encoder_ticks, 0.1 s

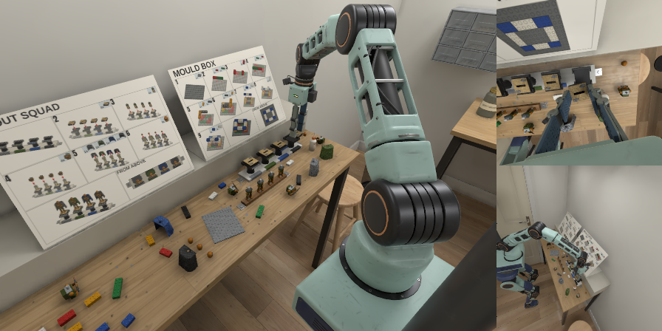R joints 35 49 1 69 0 62 -47, 543 -343 106, 0 1 -100, 23 -97 -1, 39. Torso joints 385. Base. Camera -35 394 635, 60 -51 -61, -64 -77 1
2445,2605,2063,2835,2045,2757,1514,39,385,0,0,2048

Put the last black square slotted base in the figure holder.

2429,2655,2047,2749,2062,2785,1591,31,385,0,0,2048
